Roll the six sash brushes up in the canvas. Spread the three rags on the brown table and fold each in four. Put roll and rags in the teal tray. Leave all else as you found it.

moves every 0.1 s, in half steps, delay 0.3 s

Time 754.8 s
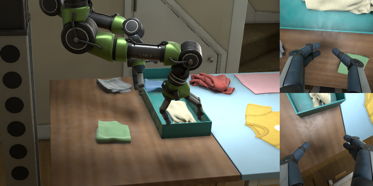C524 R540667576530594514595470494090t500446646i512553647m488553646e454597574 L502671644509599508516507401030t500524646i512477647m488477647e415597687

R486502409497512502500 L457514391497502504500
R483502409497512502500 L455516392498502505500
R479504411498514501500 L455520392497504506500
R478506412497514504500 L456526394497504506500
R474508414497512504500 L458536397498502505500
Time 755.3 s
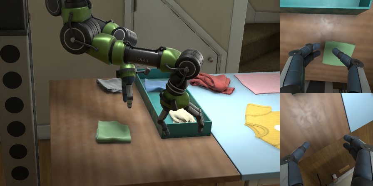C524 R537668553530595509595471485090t500446646i512553647m488553646e455597572 L491675617505600507513506401030t500524646i512477647m488477647e423597687

R470510418498512505500 L462546404499502507500
R465514435498508505500 L469550428501502506500
R469512453498506505500 L480548456
R477508476 L489532481499500503500
hold
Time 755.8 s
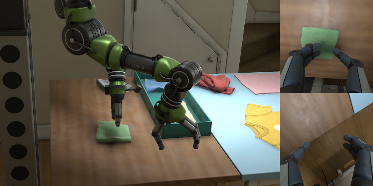C524 R532670535529596507594474477090t500446646i512553647m488553646e458597569 L483682597501600507511507401030t500524646i512477647m488477647e431597678

hold
L497500504500500500500
hold
hold
hold
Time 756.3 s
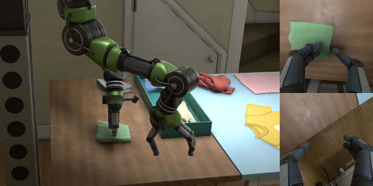C524 R528671531527596505594475475090t500446646i512553647m488553646e458597568 L481687593499600507511507401030t500524646i512477647m488477647e435597672

hold
R497496502
L497500504
hold
hold
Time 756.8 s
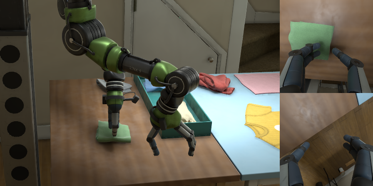C524 R528671531527596505594475475090t500446646i512553647m488553646e458597568 L481688593499600507511507401030t500524646i512477647m488477647e435597672

hold
L498506501
L498512501
L498522501
L497530504
L497534504
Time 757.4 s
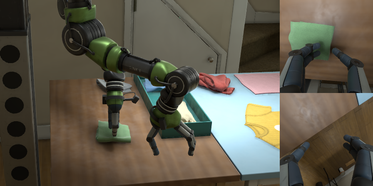C524 R528671531527596505594475475090t500446646i512553647m488553646e458597568 L481688593499600507511507401030t500524646i512477647m488477647e435597672

L497534504
L498528501
L497522504
L497512502
hold
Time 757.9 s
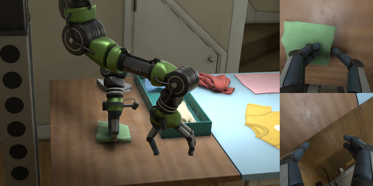C524 R528671531527596505594475475090t500446646i512553647m488553646e458597568 L481695593499600507511507401030t500524646i512477647m488477647e437596669

hold
hold
hold
Lt500496500i500506500m500506500
L497504504
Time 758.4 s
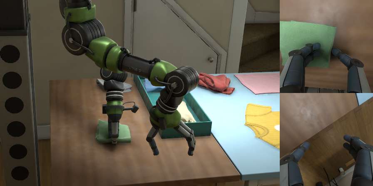C524 R528671531527596505594475475090t500446646i512553647m488553646e458597568 L481697593499600507511507401029t500523645i512477647m488477647e438596668

Lt500495500i500506500m500506500
Lt500495500i500506500m500506500
Lt500495500i500506500m500506500
Lt500495500i500506500m500506500
Lt500495500i500506499m500506499
Lt500495500i500506499m500506499
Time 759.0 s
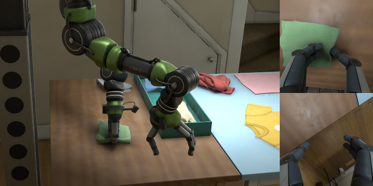C524 R528671531527596505594475475090t500446646i512553647m488553646e458597568 L481697593499600507511507401017t500517645i512483647m488484647e438596668

Lt500495500i500506500m500506500
Lt500495500i500505500m500505500
Lt500495500i500505500m500505500
Lt500494500i500506500m500500499
Lt500498499
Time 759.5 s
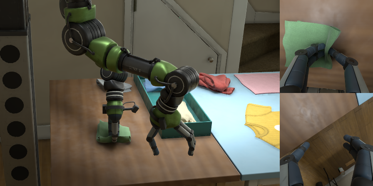C524 R528671531527596505594475475090t500446646i512553647m488553646e458597568 L481697593499600507511507401005t500511646i512489647m488489647e438596668

Lt500496498i500502499m500502499
Lt500492496i500506497m500507498
Lt500487494i500509496m500510497
Lt500484493i500511496m500512496
Lt500485493i500511496
hold
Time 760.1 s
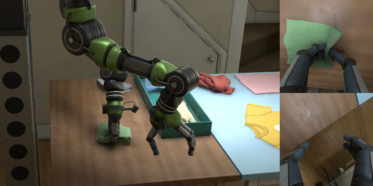C524 R528671531527596505594475475090t500446646i512553647m488553646e458597568 L481697593499600507511507401001t500509646i512492646m488491646e438596668

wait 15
L496494505
L497480506499500498500
L498460513497500495500
L498444517496500493500
L496438525496500493500
L498438529496500493500
L500440532498498492500
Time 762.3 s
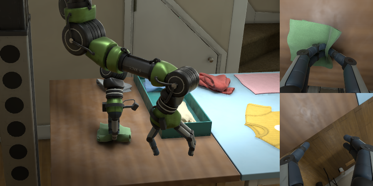C524 R528671530527596505594475475090t500446646i512553647m488553646e458597568 L481693594501600506511506401000t500509646i512492647m488492646e434597673

L502442536498498492500
L503444537499498494500
L503446542499498494500
L506446543499498494500
L505448545499498494500
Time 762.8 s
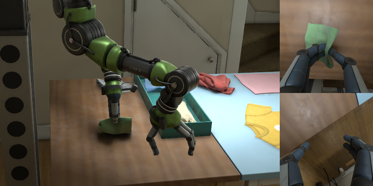C524 R528671531527596505594475475090t500446646i512553647m488553646e458597568 L481679601507600504512503401000t500509646i512492647m488492646e426597684

L508450546501498493500
L506452547501498493500
L509454548501498493500
L510454550501498493500
L512456550
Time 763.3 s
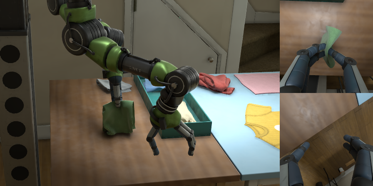C524 R528671531527596505594475475090t500446646i512553647m488553646e458597568 L483667611511599503514501401000t500509646i512492647m488492646e419597693

L511458549502498495500
L509464541
R498498501 L507474533501498497500
L504484519501498497500
hold
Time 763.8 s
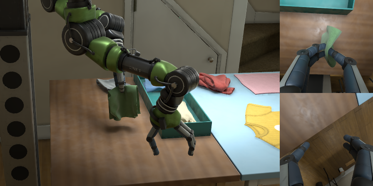C524 R528671531527596505594475475090t500446646i512553647m488553646e458597568 L486657621516599503515501401000t500509646i512492647m488492646e412595697

hold
hold
hold
hold
hold
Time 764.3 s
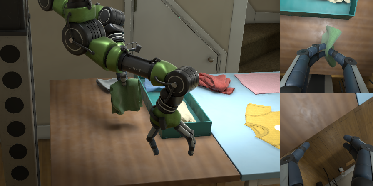C524 R528671531527596505594475475090t500446646i512553647m488553646e458597568 L487655625517598504516501401000t500509646i512492647m488492646e411595698

hold
hold
hold
L498498501
hold
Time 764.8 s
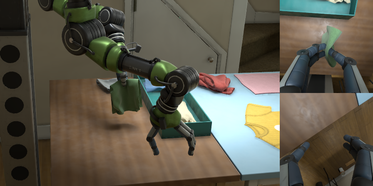C524 R528671531527596505594475475090t500446646i512553647m488553646e458597568 L487655624517598504516501401000t500509646i512492647m488492646e411595698

hold
hold
hold
hold
hold
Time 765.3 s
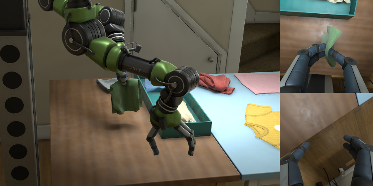C524 R528671531527596505594475475090t500446646i512553647m488553646e458597568 L487655625517598504516501401000t500509646i512492647m488492646e411595698

hold
hold
hold
hold
hold
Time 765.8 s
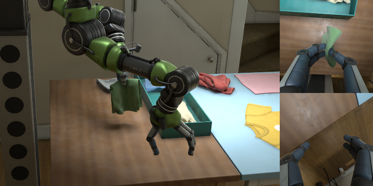C524 R528671531527596505594475475090t500446646i512553647m488553646e458597568 L487655624517598504516501401000t500509646i512492647m488492646e411595698

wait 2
L503498517
L511496535
L520494560
L525490578499500498500
L529490587501500497500
L528490590
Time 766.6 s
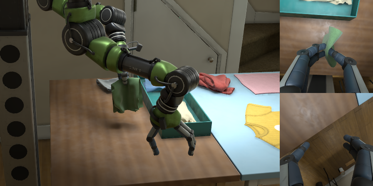C524 R528671531527596505594475475090t500446646i512553647m488553646e458597568 L489654630517599503516501401000t500509646i512492647m488492646e408594698

L530490591
L530490591501500497500
L529492592
L529492592
L530492591
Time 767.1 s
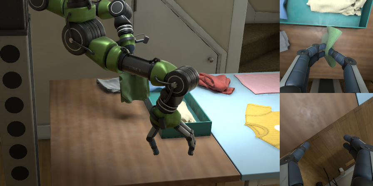C524 R528671531527596505594475475090t500446646i512553647m488553646e458597568 L495652648518598503516500401000t500509646i512492647m488492646e402593693

L530492591
L530494591
L529494592
L529494592
L529494592503500501500
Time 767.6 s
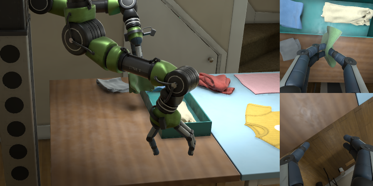C524 R528671531527596505594475475090t500446646i512553647m488553646e458597568 L503651668519598503516500401000t500509646i512492647m488492646e402594683

L530496591
L530498591
L529500592
L529500592503498501500
L527502593504498503500
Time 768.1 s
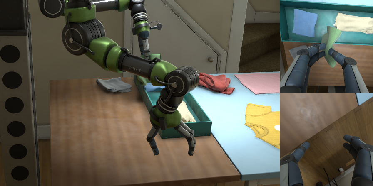C524 R528671531527596505594475475090t500446646i512553647m488553646e458597568 L510650690519598503516500401000t500509646i512492647m488492646e415597678

L527504593
L527508593502500503500
L528512590502500503500
L527518588503500505500
L523526586504500507500
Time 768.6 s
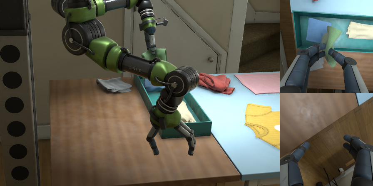C524 R528671531527596505594475475090t500446646i512553647m488553646e458597568 L517651711517598504516502401000t500509646i512492647m488492646e429597683

L519540579505500509500
L515552567506498510500
L509556545506498510500
L502548524505498509500
L500530509503500505500
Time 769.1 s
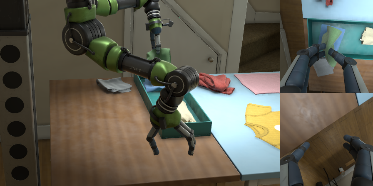C524 R528671531527596505594475475090t500446646i512553647m488553646e458597568 L522659730512599507516505401000t500509646i512492647m488492646e443596693

hold
hold
L497498499
hold
hold
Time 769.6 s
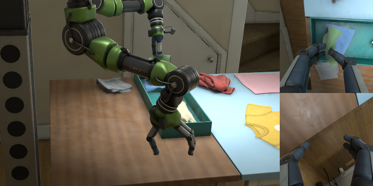C524 R528671531527596505594475475090t500446646i512553647m488553646e458597568 L523665733507599509516507402000t500509646i512492647m488492646e447595696

hold
hold
hold
hold
hold
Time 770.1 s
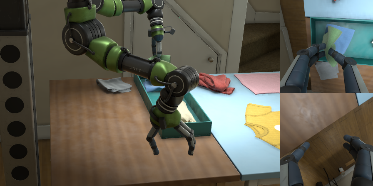C524 R528671531527596505594475475090t500446646i512553647m488553646e458597568 L523665733507599509516507402000t500509646i512492647m488492646e446595696

hold
hold
hold
hold
hold
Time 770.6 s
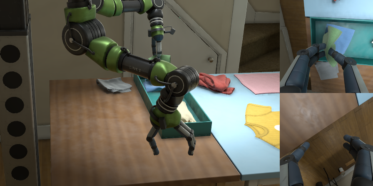C524 R528671531527596505594475475090t500446646i512553647m488553646e458597568 L523665733507599509516507402000t500509646i512492647m488492646e446595696

hold
L498498497501506497500
L498496492502514492500
L498492488503526489500
L497490483506534485500
L497490483507538487500
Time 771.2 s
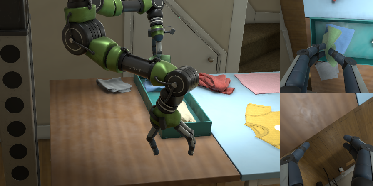C524 R528671531527596505594475475090t500446646i512553647m488553646e458597568 L523665732509599509513508401000t500509646i512492647m488492646e446595695

L497490483508540486500
L500490484509540488500
L498492485509540488500
L498494485510540490500
L498494488510540490500
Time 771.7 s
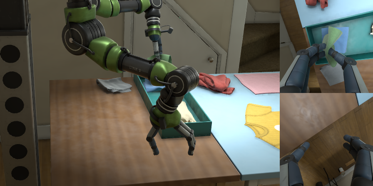C524 R528671531527596505594475475090t500446646i512553647m488553646e458597568 L523663729522597510486513402000t500509646i512492647m488492646e442596693

L498494488511538491500
L497496490512538493500
L499496489513538495500
L498496492513538495500
L498496492514538497500
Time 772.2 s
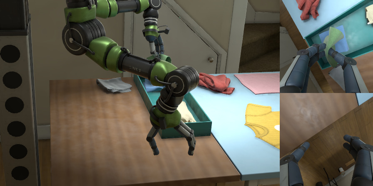C524 R528671531527596505594475475090t500446646i512553647m488553646e458597568 L523662726532594509458523412000t500509646i512492647m488492646e440596690

L498496492514538497500
L499496494515538498500
L497496495513538499500
L497496495514538501500
L497498495514536501500
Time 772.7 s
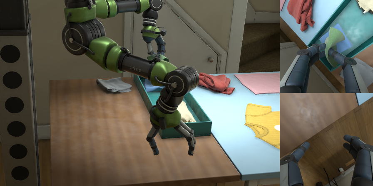C524 R528671531527596505594475475090t500446646i512553647m488553646e458597568 L524661724538592509437532429000t500509646i512492647m488492646e439597689

L498498497515536503500
L499498498515536503500
L499498498515538503500
L498498501515538503500
L498498501515536506500
